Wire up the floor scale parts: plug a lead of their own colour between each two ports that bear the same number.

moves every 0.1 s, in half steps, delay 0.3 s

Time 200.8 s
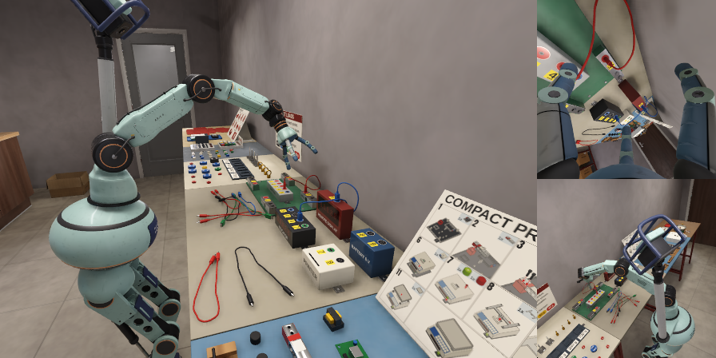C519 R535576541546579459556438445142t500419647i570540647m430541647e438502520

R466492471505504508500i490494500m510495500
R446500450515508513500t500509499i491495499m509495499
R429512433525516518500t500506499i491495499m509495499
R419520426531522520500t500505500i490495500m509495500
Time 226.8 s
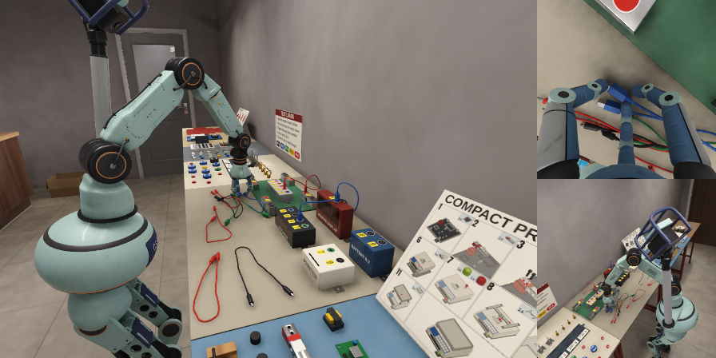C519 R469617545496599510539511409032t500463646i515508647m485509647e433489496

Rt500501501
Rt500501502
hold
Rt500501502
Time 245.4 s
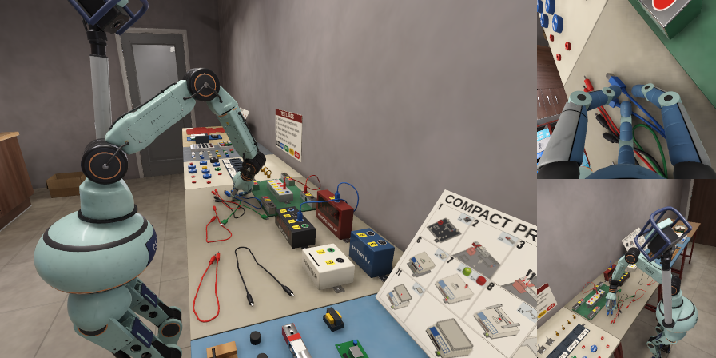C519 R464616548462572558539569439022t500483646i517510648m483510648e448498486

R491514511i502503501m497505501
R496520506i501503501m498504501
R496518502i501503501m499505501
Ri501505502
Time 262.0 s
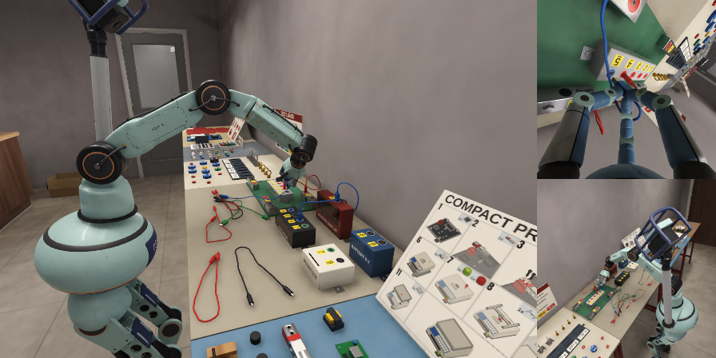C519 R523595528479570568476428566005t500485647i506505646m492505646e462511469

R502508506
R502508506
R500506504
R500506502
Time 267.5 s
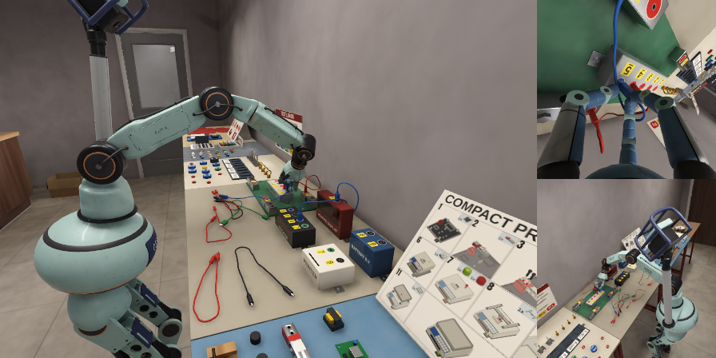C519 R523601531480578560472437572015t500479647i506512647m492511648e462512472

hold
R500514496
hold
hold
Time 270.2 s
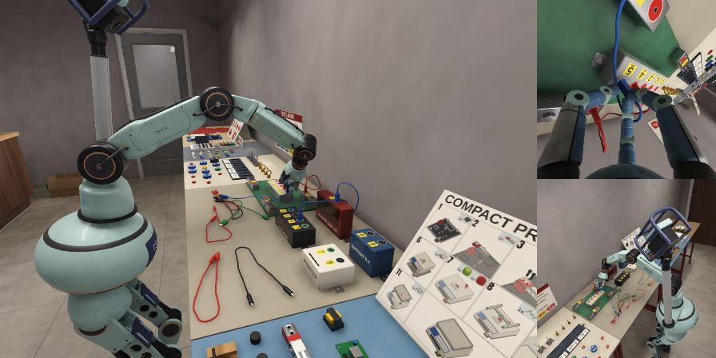C519 R523601530479578559472438573010t500479647i507506647m493506647e462512472

Rt500501500i507502499m493503499
R500498500t500497500i517507499m482507499
Ri520508499m480508499
Ri511505500m486506500
Ri502501501m497502501
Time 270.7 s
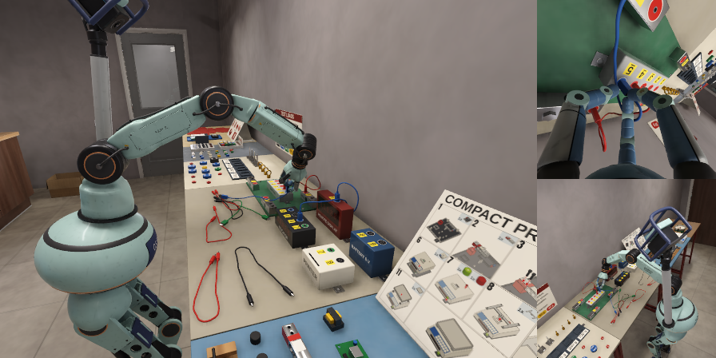C519 R524601530479578559472438573017t500479647i512508646m489508646e462512472

Rm502500501
R500500500m503499501
R500498500i498500500m502499500
R500496498
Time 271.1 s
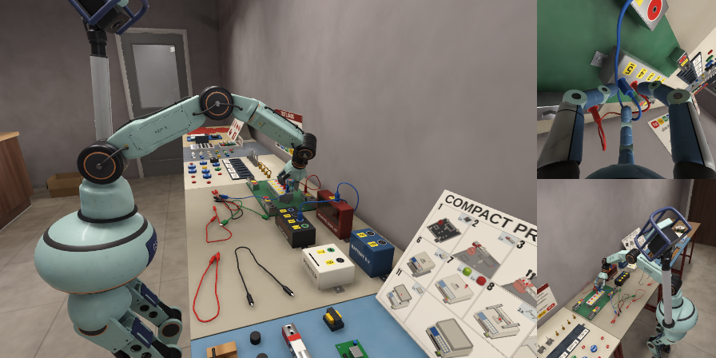C519 R524601530479578559472438573034t500476647i522512647m477513647e462512472

R502492494
R501484492
R495468490498504502500
R487458487496510506500
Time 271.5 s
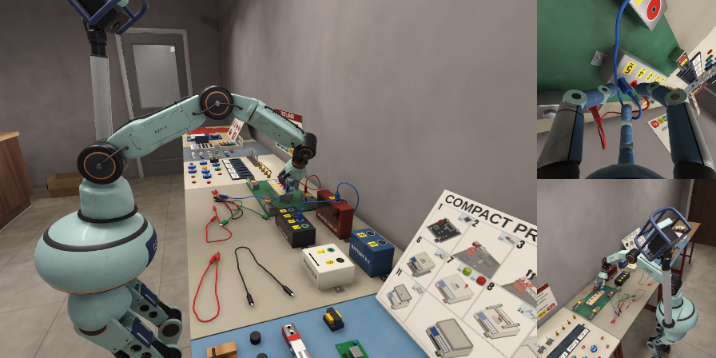C519 R524600529479578559472438573032t500476647i521512647m479512647e462511472

R473460488493520518500
R462470493488530531500
R462480501483534535500
R462488503483536535500
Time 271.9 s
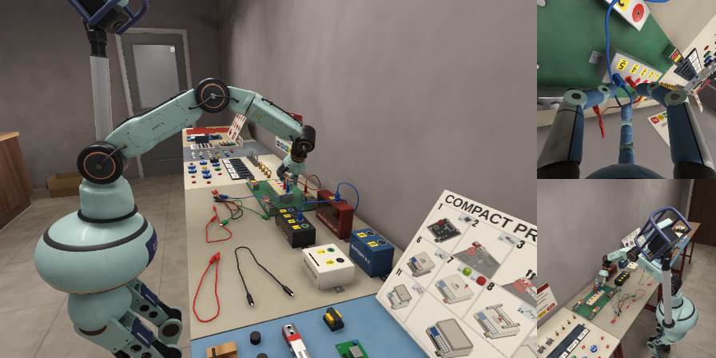C519 R519591526479579558487439578032t500476647i521512647m479512647e458504470

R462492505483534535500
R462496505481534535500
R463498507479534535500
R463500507479534535500
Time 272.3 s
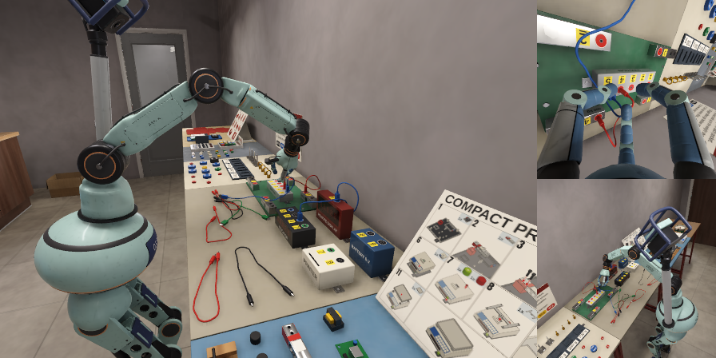C519 R512588527473580554520449584032t500476647i521512647m479512647e455498471

R465500508480534533500
R463502507478534532500
R463504507476534532500
R465504508476534532500
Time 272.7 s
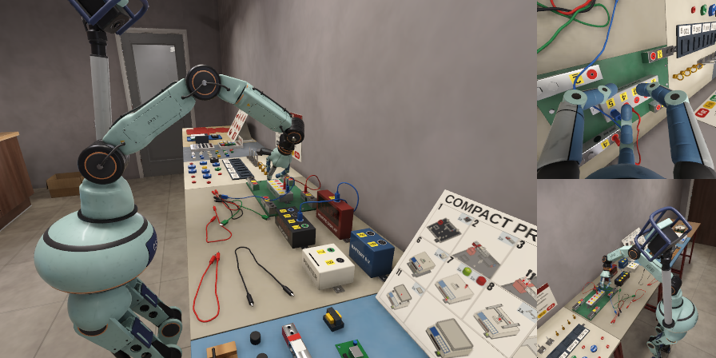C519 R503588528466580549552472581032t500476647i521512647m479512647e453496473

R465504508474534530500
R465506508474534530500
R463508509472532530500
R461510509470532528500
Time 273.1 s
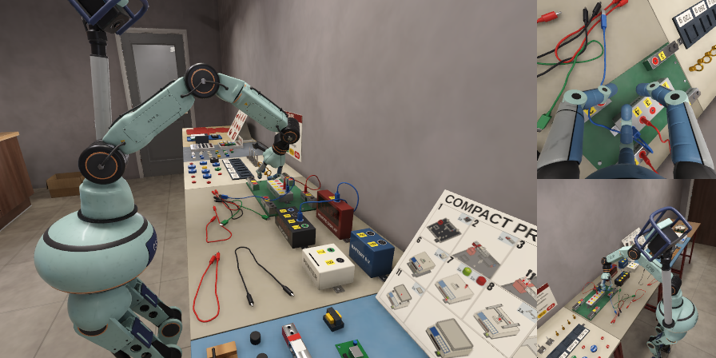C519 R495589530459580544575502567032t500476647i521512647m479512647e451495475

R461512509470532528500
R461512511470532528500
R461516511468532526500
R459518511466530526500
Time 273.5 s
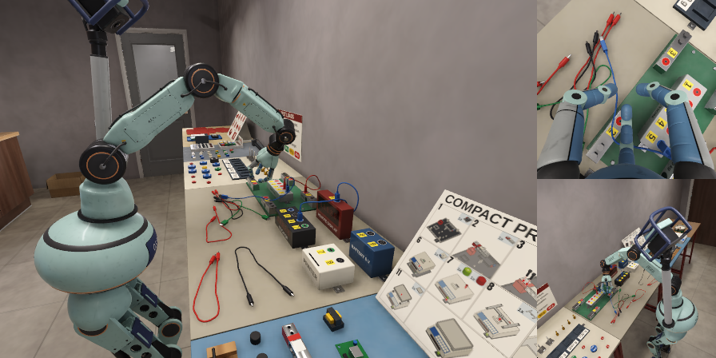C519 R487591531451579537585533542032t500476647i521512647m479512647e450495478

R455520513464528526500
R455524513462528523500
R451536513462526523500
R447548514464522524500
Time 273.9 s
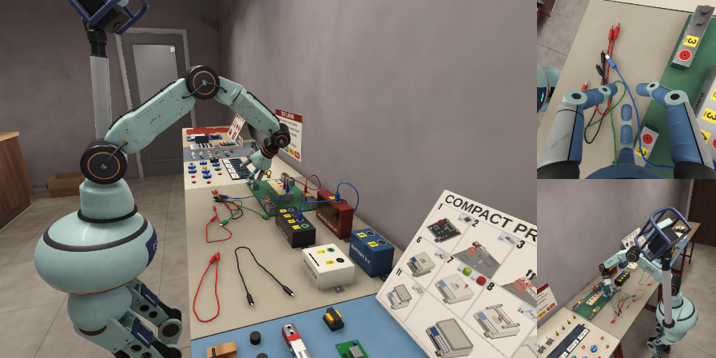C519 R477595534443577528582556511032t500476647i521512647m479512647e449497483

R459548513475512518500
R475542508487502511500
R488524503
R496508500
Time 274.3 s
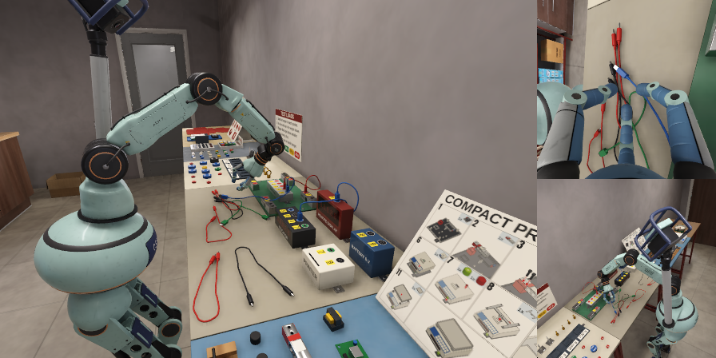C519 R466604536434573518571568483032t500476647i521512647m479512647e451503489

hold
hold
hold
R490508503t500505500i496497500m504497500
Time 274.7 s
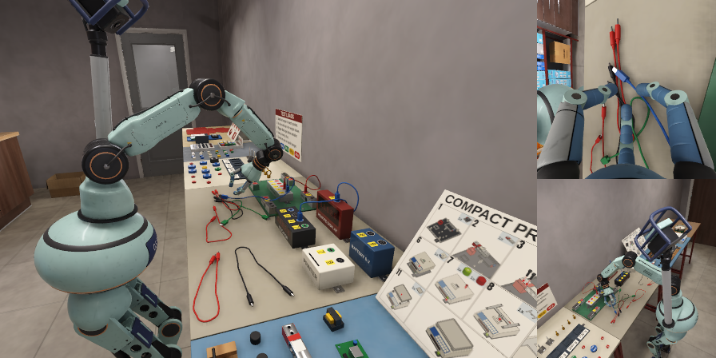C519 R465607537433572516570569482032t500476647i521512647m479512647e451506490

R477516506
R473520506t500502500i498499500m502499500
R473520506t500506498i492495497m508496497
R473520508t500501500i498499500m502499500
R475520508
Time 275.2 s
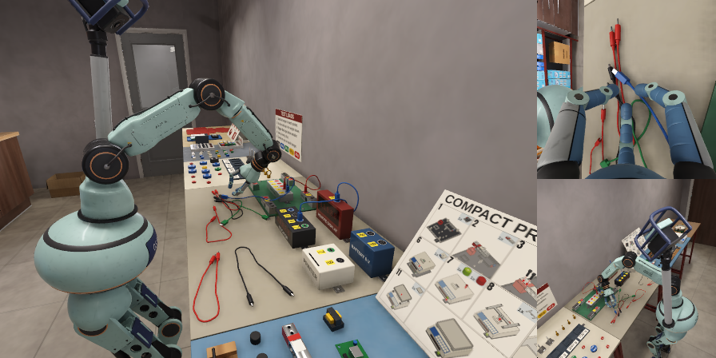C519 R462609537433572517570569482024t500481647i518510647m482510647e451506492

R484522505i502501501
R492526501
R498522500
R500514500
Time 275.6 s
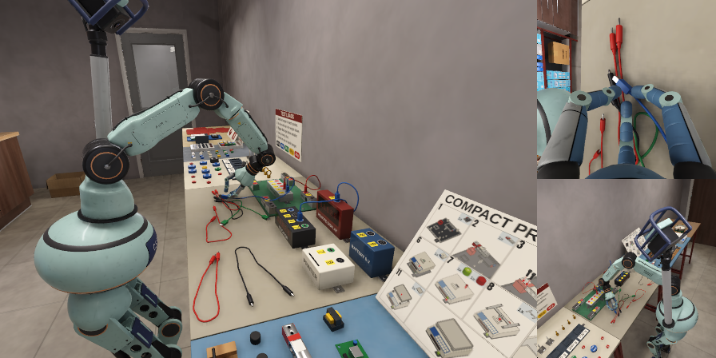C519 R456614539433572517570569482019t500482647i515509646m485509646e450506494

R500510500i501503501m499503501
hold
Ri501505502m499505502
Ri501506502m498506502
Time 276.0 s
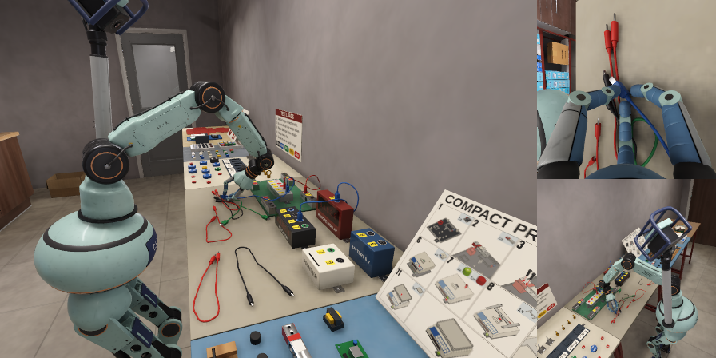C519 R456617539433572517570569483018t500481647i515506645m485506646e451508494

Rt500507499i493499500m507499500
Rt500510500i489498497m511498497
Rt500509500
Rt500511499m508498497
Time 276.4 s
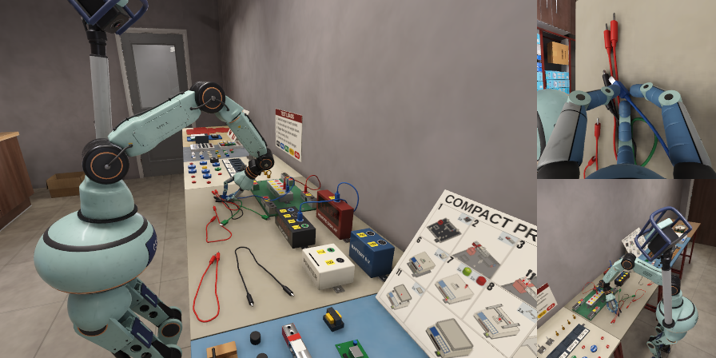C519 R456617539433572517570569483018t500481647i515505646m485505646e451508494

Rt500514495i493498497
Rt500516492i492498497m507498497
Ri492497497m508498497
R498510502
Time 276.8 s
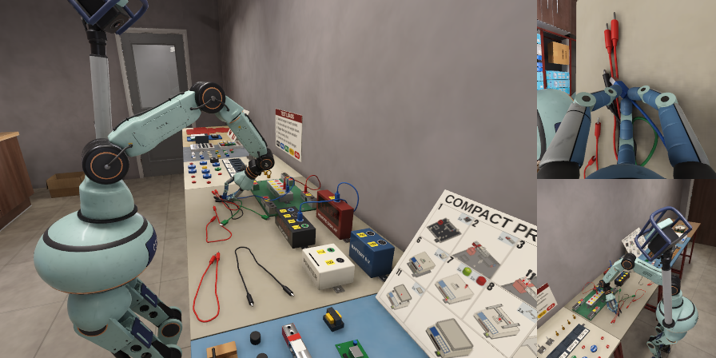C519 R456617539432572517570570483009t500484650i510505645m491505645e451508494

Rt500501498
Rt500502497
Rt500503496
Rt500507495i493499497m508500497
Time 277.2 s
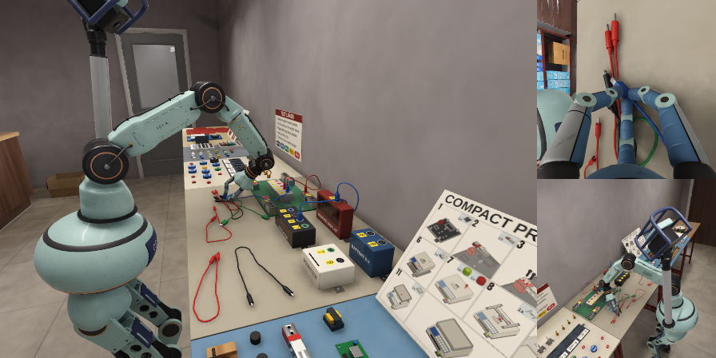C519 R456617539432572517569570483008t500485648i509506646m491506646e451508494

Rt500511495
R496504502t500513495
R496496502
R498482502
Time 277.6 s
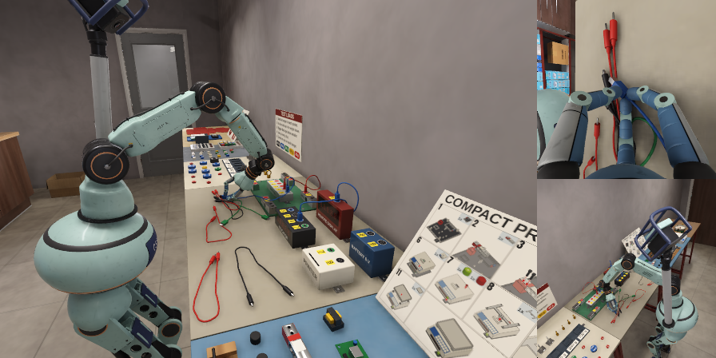C519 R456617539433572517570569483007t500484646i509504645m491504645e451508494

R498456502
R500436500t500490505
R500456498t500484507i492497496
R500486500t500482507i491498496m509498496
